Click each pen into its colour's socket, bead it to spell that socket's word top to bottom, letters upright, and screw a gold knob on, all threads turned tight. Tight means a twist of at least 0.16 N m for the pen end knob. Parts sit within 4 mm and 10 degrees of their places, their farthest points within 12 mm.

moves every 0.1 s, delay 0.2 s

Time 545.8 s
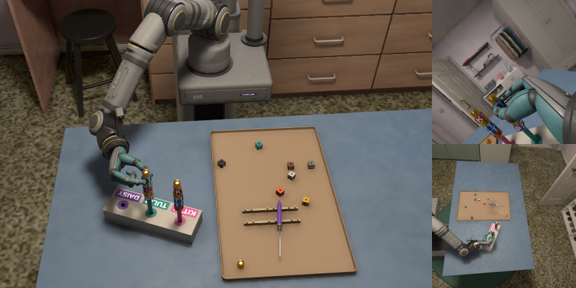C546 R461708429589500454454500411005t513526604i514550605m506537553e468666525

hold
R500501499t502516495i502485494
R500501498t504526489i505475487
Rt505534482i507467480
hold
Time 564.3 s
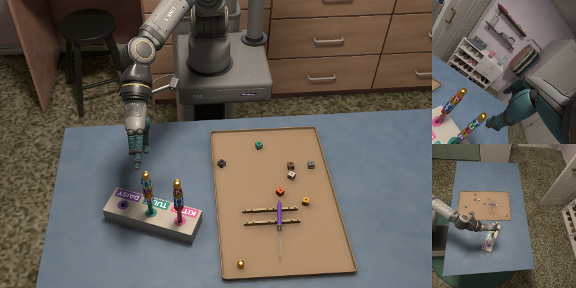C546 R461690429506594466490467406048t513500606i513583606m505536563e493644539

Rt500503501i500497501
R500502500498501497500t500510501i500491501
R500502500496504495500t500512501i500488501
R499503501493507491500t500511500i500490500
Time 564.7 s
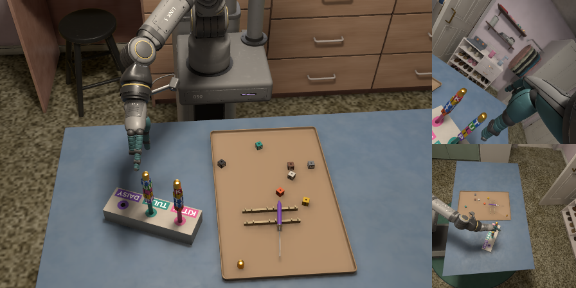C546 R461690429506594466490467406056t513492604i513585605m505536563e493644539

R499504501491509488500t500509499i500491499
R498505502489511485500t500510500i500490500
R499505502488512484500t500511500i500489500
R499505502487513483500t500501500i500499500
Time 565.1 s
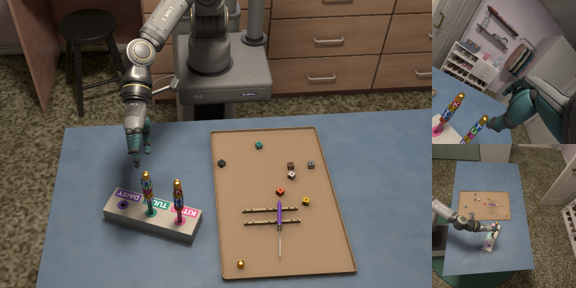C546 R461690429512590459479462410035t513506604i513571605m505536563e492643541

R499505502487514483500t500502500i500498500m500500498
R499506502487514482500t500501500i500496500m501500500
R499507502487514482500t500504500
R499507502487514482500t500505500m500500501
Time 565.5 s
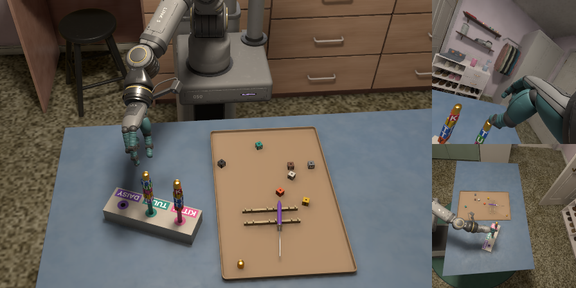C546 R462691429521581445460456420026t513512605i513565606m505536562e490641544

R499506502487514482500t500501500i500498500
R499506502487514482500t500502499i500497499m500500499
R499505501487514483500t500502500i500500499m500501500
R499506501487514483500i500501500
